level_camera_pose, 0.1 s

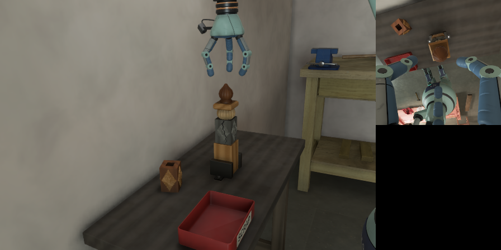R 107 142 876, 1 100 0, 95 -1 30, 79, tips 0 -51 147, 40 23 147, -40 23 147. Camera 469, -2 33 94, 100 5 0
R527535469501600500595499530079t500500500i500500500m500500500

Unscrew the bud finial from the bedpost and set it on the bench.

R526541471501600500599499488070t500509500i496498500m504498500
